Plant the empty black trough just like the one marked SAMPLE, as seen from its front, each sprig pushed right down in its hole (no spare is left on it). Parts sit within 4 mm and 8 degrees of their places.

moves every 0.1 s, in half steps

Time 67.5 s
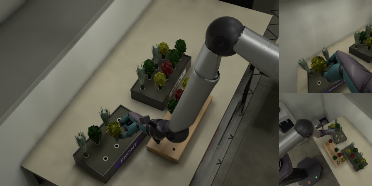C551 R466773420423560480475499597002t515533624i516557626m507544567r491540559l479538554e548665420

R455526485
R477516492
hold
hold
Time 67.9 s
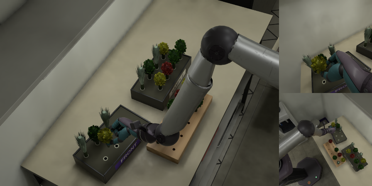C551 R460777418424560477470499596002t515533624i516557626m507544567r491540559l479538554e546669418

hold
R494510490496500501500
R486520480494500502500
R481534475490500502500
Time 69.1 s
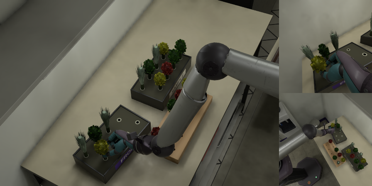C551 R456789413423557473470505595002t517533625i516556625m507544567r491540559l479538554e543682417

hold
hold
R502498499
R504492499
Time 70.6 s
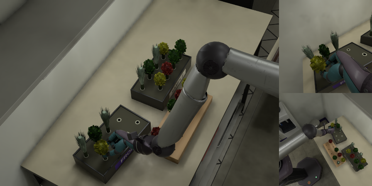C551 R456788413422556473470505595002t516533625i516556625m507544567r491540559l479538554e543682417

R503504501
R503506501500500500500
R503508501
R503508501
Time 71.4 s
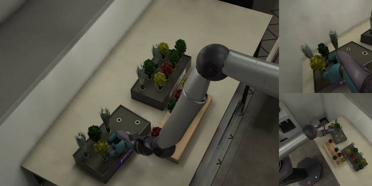C551 R456790413421555473470505595002t517533625i516556625m507544567r491540559l479538554e543684417

R502500499
R502494499
R502492499
R504490499
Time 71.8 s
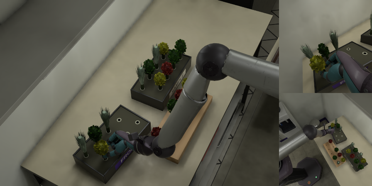C551 R456789413422556472470505595002t516533625i516556625m507544567r491540559l479538554e543683417

hold
hold
hold
R501498502
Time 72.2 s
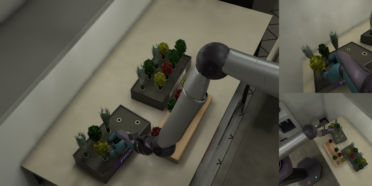C551 R456788413422556472470505595002t516533625i516556625m507544567r491540559l479538554e543683417

hold
hold
R505498502
hold
R506496504
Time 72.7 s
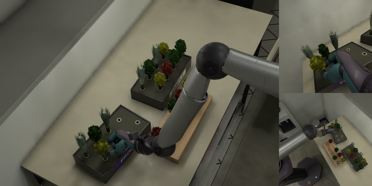C551 R456789413422556472470505595002t516533625i516556625m507544567r491540559l479538554e543683417

R506498504499500503500
R505500502
R503504501
R503506501
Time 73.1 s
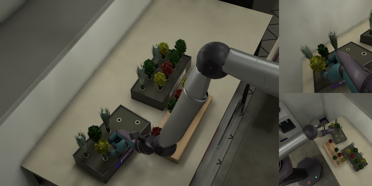C551 R457789413421555472470506595002t516533625i516556625m507544567r491540559l479538554e544683418

R503508501
R503508501
R503506501
R502504499
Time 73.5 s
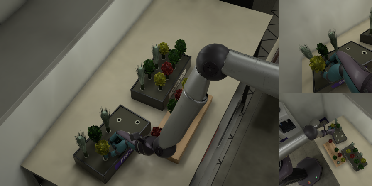C551 R457790413421555472470506595002t516533625i516556625m507544567r491540559l479538554e543685418

hold
hold
hold
R503508501
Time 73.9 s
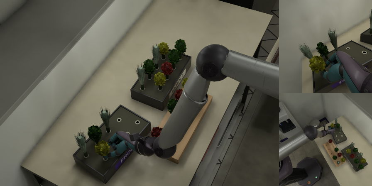C551 R457791413421555472470506595002t516533625i516556625m507544567r491540559l479538554e543685418

R503516501
R503524501
R503522501
R503516501
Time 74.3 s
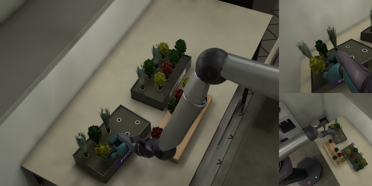C551 R457794413421555472470506595002t516533625i516556625m507544567r491540559l479538554e543689418

hold
R503502501i501495498l500499501
R503500501
Rl500500502
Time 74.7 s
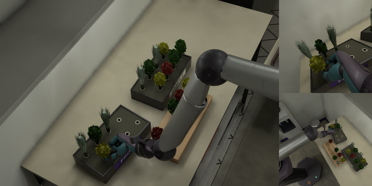C551 R457795413421555472470505595002t516533625i516556625m507544567r491540559l479538554e543689417

Rl499500502
hold
Ri501496499l500500501
hold
Rt500505499i501497499l500500499
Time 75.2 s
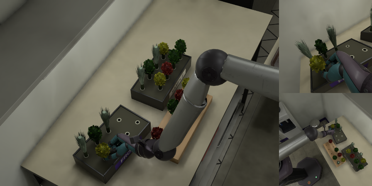C551 R457795413421555472470505595002t516533624i516557626m507544567r491540559l479537555e543689417

Rt500501500i500498500
Rt500498500i500500499l499500500
Rt500496500i499502500l500500501
Rt500495500i499505500
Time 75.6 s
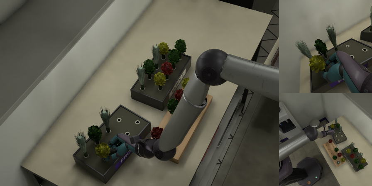C551 R457795413421555472470505595004t516531625i516557625m507544567r491540559l478537555e543689418

Rt500490500i499513500m500500502r500500502l501501503
Rt499494500i499511500l501501504
Ri499507500m500500502r499501504
Rm500500502r500500504l500502504
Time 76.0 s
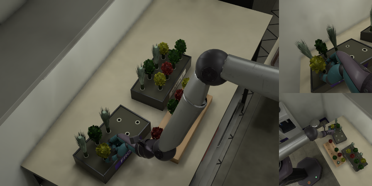C551 R457795413421555472470505595018t515524625i515569626m507544569r490540562l479538558e543689417

Rm500500502r500500504l500502504
Rm500500502r500500502
Rm500500502r500500502l499501503
R503500503m500500502
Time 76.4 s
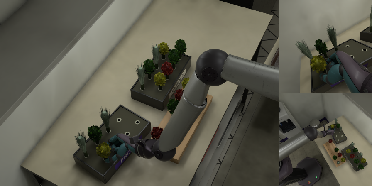C551 R457795413421556473471505595018t515524625i515570626m507543571r490540565l480539560e543689417

R516492507t500501500m500500502
R529482512m499500502l499501501
R543468517
R553456520l500500499
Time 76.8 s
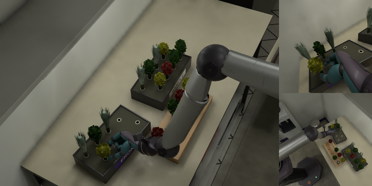C551 R461792415421555473471506595017t515524625i515570626m506543573r490540566l479540562e544685420

R566440521500502500500
R576426523502506499500
R588422525504510499500l500499499
R599430527504510499500
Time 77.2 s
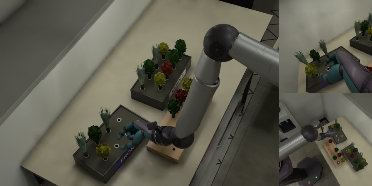C551 R471782418421556475473505596017t515524625i515570626m506543573r490540566l479540561e549672425

R611450529503512497500
R618470532505514496500
R620496532505514496500
R620516532506514498500
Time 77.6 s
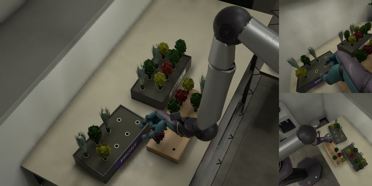C551 R494774424421559483481503598017t515524625i515570626m506543573r490540566l479539560e554663429

R618534531504514499500
R613544530504512499500
R598552525504510499500
R577554521504508499500
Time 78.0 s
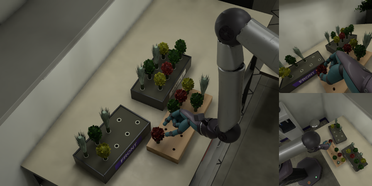C551 R514782430420560491489500599017t515524625i515570626m506543573r490540566l479539560e556671435

R545548515
R516536509
R501520504
hold
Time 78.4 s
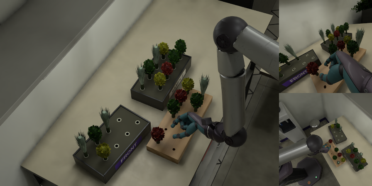C551 R519789432420560493491499600017t515524625i515570626m506543573r490540566l479539560e556679437

R502502499
hold
hold
R484510498
R466524496
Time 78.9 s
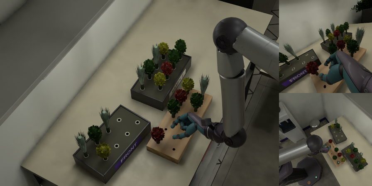C551 R518790432420560493491499600017t515524625i515570626m506543573r490540566l479539560e556679437

R448538495
R444542494
R450538494
R461530494
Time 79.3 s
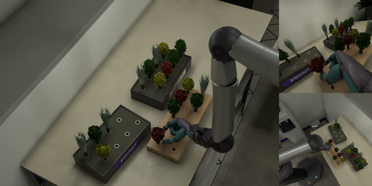C551 R508797431420560493491500600017t515524625i515570626m506543573r490540566l479539560e553686434

R475518497
R484512498
hold
hold
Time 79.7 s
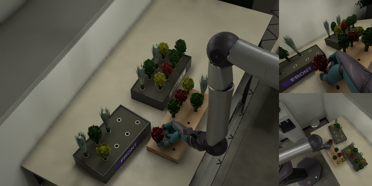C551 R505800431420560493491499600017t515524625i515570626m506543573r490540566l479539560e552688433

hold
hold
Rt499506500i500494500
hold
Rt500506500i500494500
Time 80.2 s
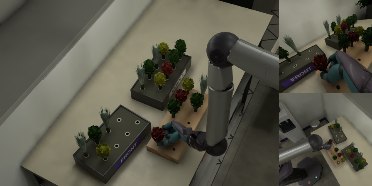C551 R504800431420560493491499600010t515529625i515565626m506543573r490540566l479539560e552688432

Rt500505500i500493500
Rt501505500i501494500
Rt500505500i501493500
Rt500505500i501493500m500500501
